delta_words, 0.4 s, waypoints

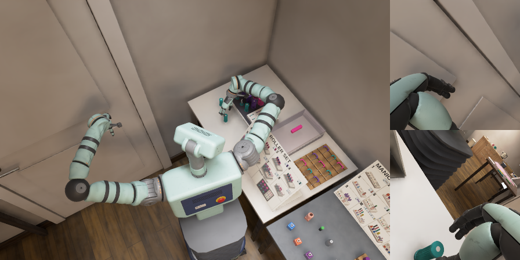R 64 1514 973, 1 100 0, -73 1 -68, 38, tips 12 14 105, 18 65 105, 3 65 105. L -521 1243 746, 0 100 0, 32 0 -95, 81, tips 13 10 103, 18 -89 104, 3 -90 105. Base. Camera 1617, -7 87 49, 100 8 0

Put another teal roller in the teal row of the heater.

R left 3 down 49 near 2 cw 1 close 1t500500500i500500500m500500500 L right 0 B500500500
